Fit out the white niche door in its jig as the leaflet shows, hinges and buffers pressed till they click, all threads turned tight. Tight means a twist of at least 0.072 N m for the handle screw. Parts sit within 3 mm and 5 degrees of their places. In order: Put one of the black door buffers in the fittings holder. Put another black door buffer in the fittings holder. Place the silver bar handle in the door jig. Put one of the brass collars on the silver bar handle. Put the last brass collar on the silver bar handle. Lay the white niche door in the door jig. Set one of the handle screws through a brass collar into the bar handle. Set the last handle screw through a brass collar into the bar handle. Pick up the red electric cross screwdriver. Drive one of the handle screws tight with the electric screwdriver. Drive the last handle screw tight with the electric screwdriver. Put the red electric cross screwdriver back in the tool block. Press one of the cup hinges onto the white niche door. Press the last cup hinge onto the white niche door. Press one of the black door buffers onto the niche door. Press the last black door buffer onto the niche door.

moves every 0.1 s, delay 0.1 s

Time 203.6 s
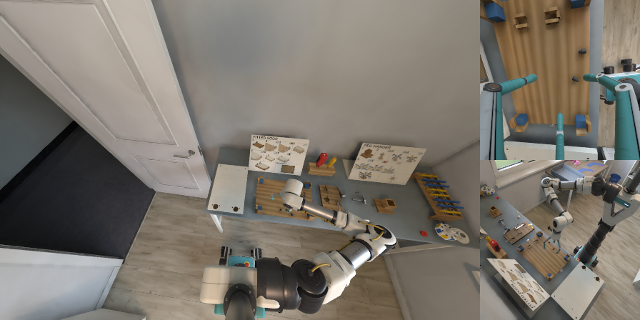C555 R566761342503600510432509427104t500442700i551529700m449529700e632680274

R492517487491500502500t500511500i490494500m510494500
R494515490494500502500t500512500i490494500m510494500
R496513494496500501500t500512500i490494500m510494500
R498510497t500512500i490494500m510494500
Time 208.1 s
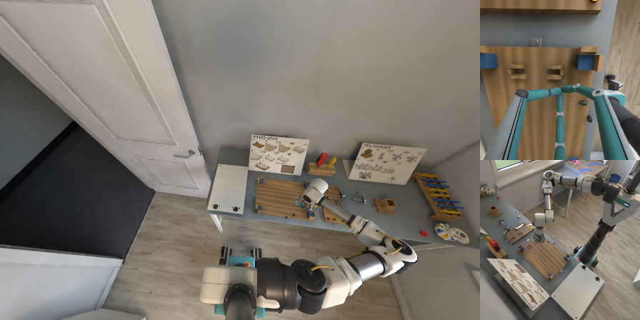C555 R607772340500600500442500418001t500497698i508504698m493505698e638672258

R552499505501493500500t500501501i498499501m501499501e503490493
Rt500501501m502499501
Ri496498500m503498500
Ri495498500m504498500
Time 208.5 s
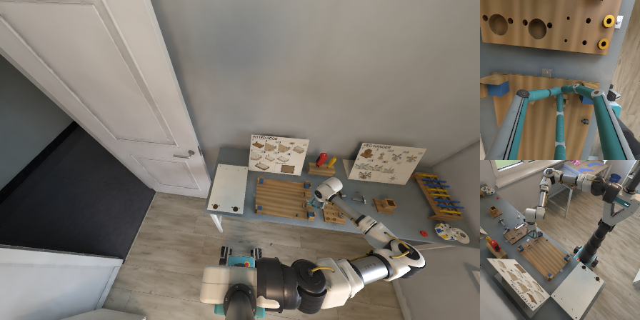C555 R620772342499600501448500415001t500496700i508504700m493504700e639670256

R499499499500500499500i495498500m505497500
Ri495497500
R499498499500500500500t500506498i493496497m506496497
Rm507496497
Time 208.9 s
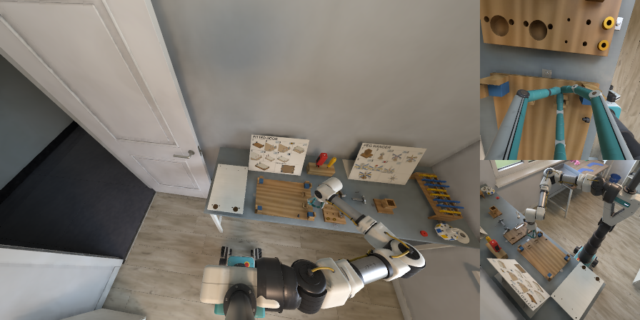C555 R620772342500600500448500415000t500496700i506503701m494503700e639670256

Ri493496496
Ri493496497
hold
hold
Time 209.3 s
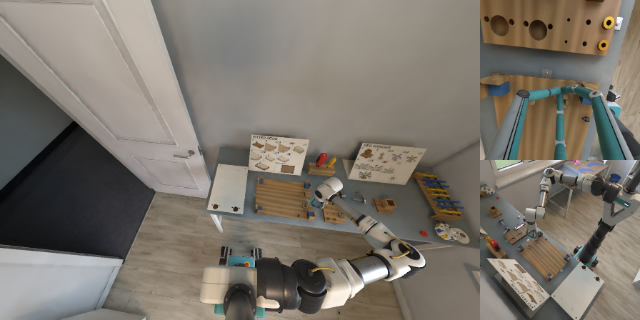C555 R621772342499600500448500415000t500496700i506504700m494504700e639670256

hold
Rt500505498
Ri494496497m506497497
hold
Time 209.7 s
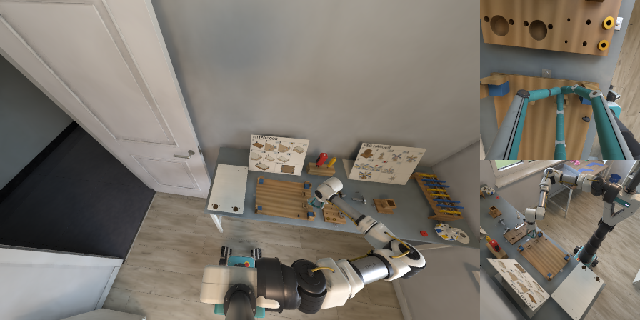C555 R621772342499600500448500415000t500496700i506504700m494504700e639670256

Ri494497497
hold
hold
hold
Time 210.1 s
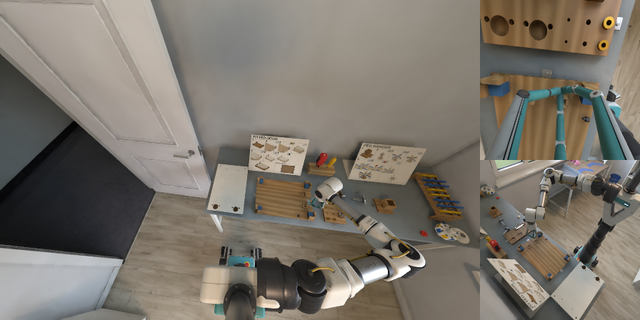C555 R621772342499600500448500415000t500497699i506504700m494504700e639670256

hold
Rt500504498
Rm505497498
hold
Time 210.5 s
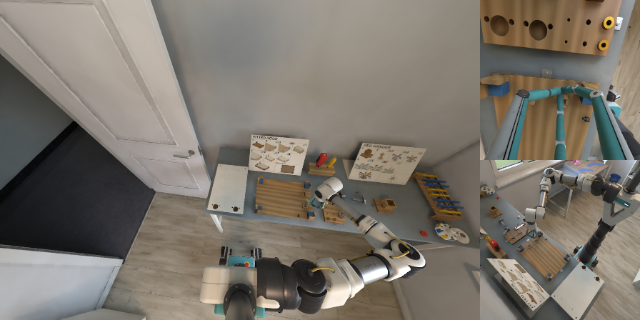C555 R621772342499600500448500415000t500497699i506504700m494504700e639670256

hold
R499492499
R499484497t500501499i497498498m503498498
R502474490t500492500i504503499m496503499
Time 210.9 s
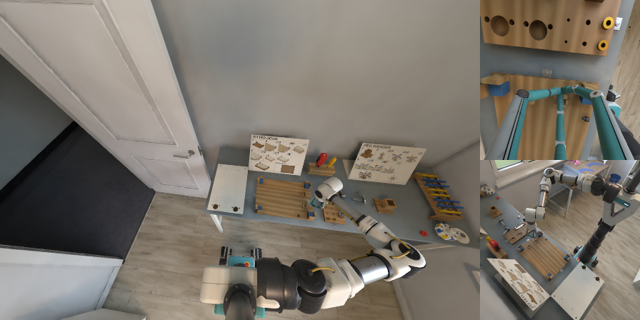C555 R621770342500600501448500415000t500496699i506504700m494504700e639669255

R505469481t500485500i511506500m489506500
R508470471t500485501i511507501m489507501
R510475466i508504501m492504501
R508482470
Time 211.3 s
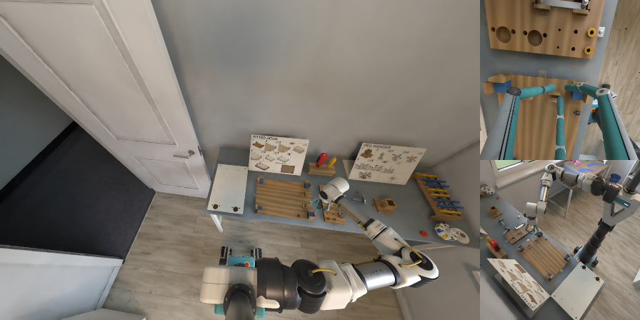C555 R623761334500600501448501415027t500480700i517510700m483511700e641663246

R506488478i501500500m499500500
R502493488
Rt500501500i499499500m501499500
hold
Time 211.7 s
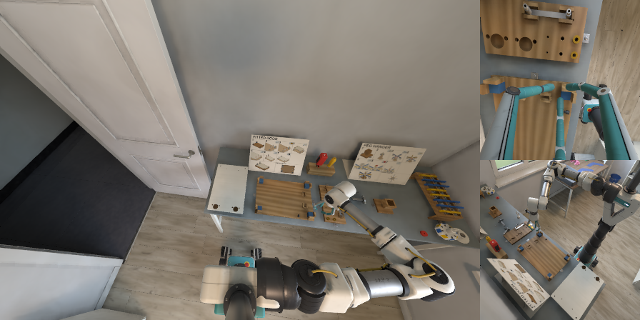C555 R625758329500600501448500415028t500480700i517510700m483510700e641660241

hold
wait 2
B498498500
B494493500
B489487500
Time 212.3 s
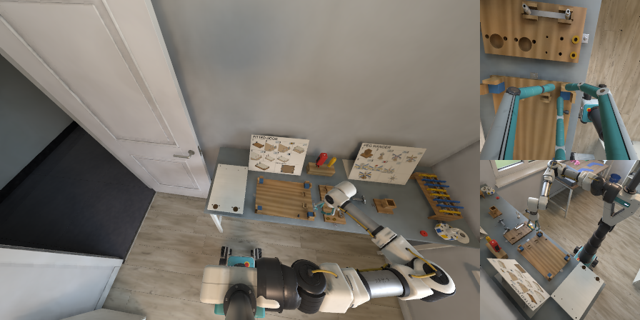C555 R625758328500600500448500415026t500481700i516510700m483510700e643660240

B485482500
B481478500
B477473500
B473469500
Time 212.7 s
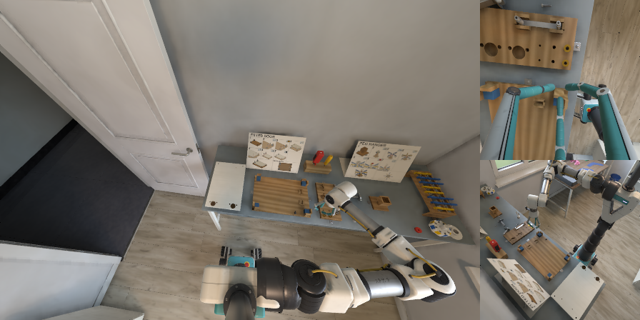C555 R627758328500600500448500415026t500481700i516510700m483510700e645660239

B470466500
B466462500
B463458499
B460455499
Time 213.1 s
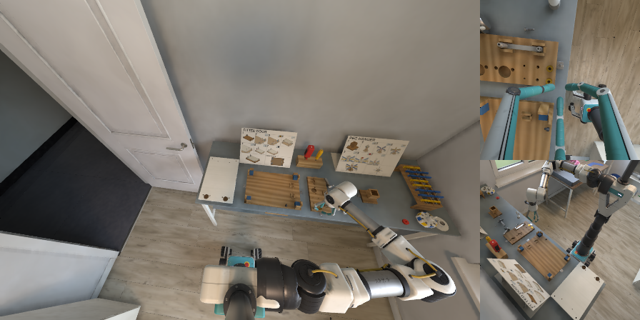C555 R627758328500600500448500415026t500481700i516510700m483510700e645660238

B458452500
B456450500
B455448500
B453446500
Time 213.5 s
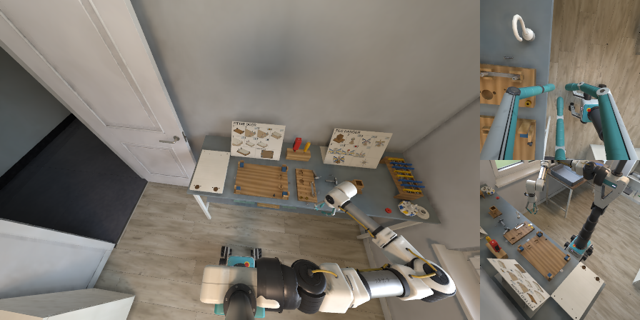C555 R626758329499600500448500415026t500481700i516510700m483510700e645660238

B452445500
B451445499
B452445499
B452445500
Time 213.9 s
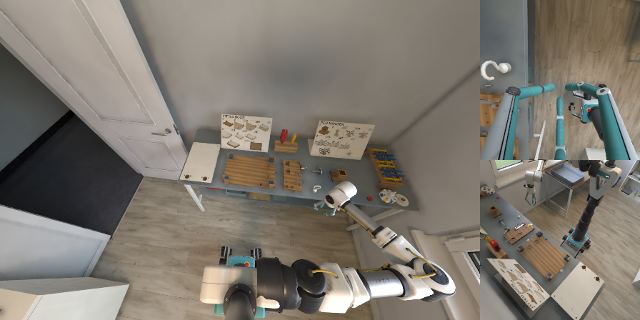C555 R626758329499600500448500415026t500481700i516510700m483510700e645660238

B453446500
B454447499
B455449499
B457451500
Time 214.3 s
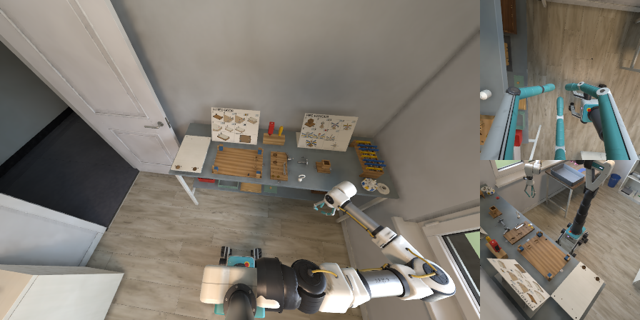C555 R625758329499600500448500415026t500481700i516510700m483510700e644660239

B460454500
B462457500
B465460500
B468464500
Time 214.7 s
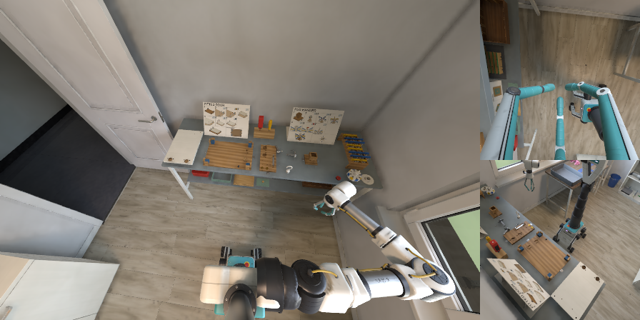C555 R624758329499600500448500415026t500481700i516510700m483510700e642660239

B472468499
B475472499
B479476500
B484481500
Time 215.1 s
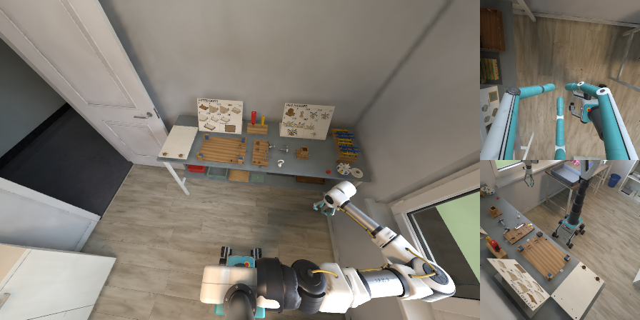C555 R624758329499600501448500415026t500481700i516510700m483510700e641660241

B488486500
B492491500
hold
R498498499
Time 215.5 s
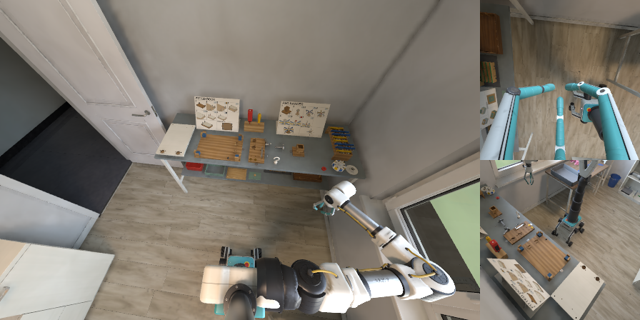C555 R623758329499600501448500415026t500481700i516510700m483510700e639660242

hold
hold
hold
hold
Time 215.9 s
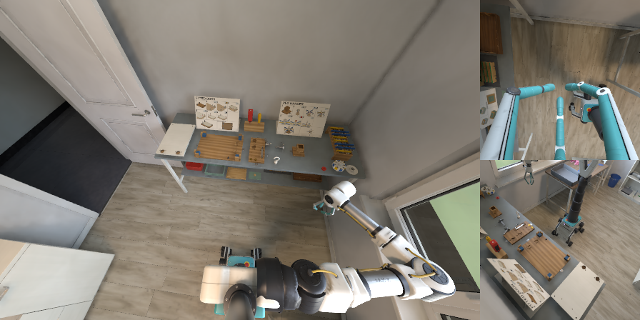C555 R624758329500600500448500415026t500481700i516510700m483510700e641660241

hold
hold
hold
hold
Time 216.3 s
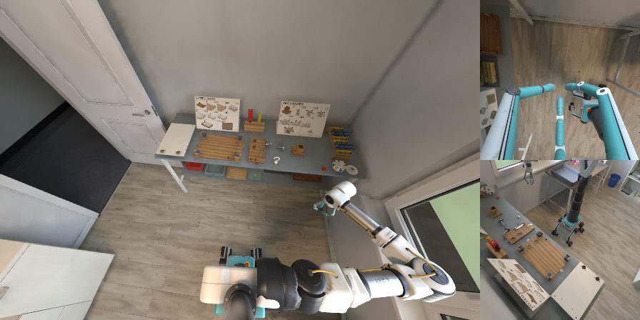C555 R625758329499600500448500415026t500481700i516510700m483510700e641660241

R499499499
R499501499
R499504499e500506500
R499509499e500511500
R498513499e500516500
R499516499e500519499
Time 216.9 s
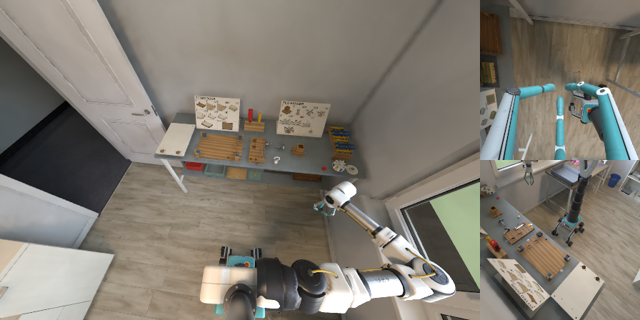C555 R625758329499600500448500415026t500481700i516510700m483510700e641661241

R499520499e500523500
R499524499e500526500
R498529499e500528501
R498532499e500529501
